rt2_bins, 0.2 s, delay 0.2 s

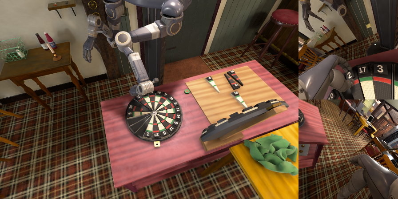R 335 -267 184, 0 0 -100, 100 0 0, 96, tips 15 -12 123, 21 106 124, 4 106 125, -13 107 122, -28 104 102. L 410 152 47, -1 1 -100, 32 95 1, 26, tips 15 -26 124, 24 -67 125, 7 -67 124, -10 -42 56, -22 -42 51. Base. Camera 904 545 887, -49 -31 -82, -50 87 -3

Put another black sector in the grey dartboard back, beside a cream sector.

0 128 128 128 128 128 128 0 128 128 128 128 128 128 128 128 128 128 128 128 128 128 128 128 130 141 128 128 130 159 128 128 128 128 128 128 128 129 129 128 129 132 129 130 131 128 128 128
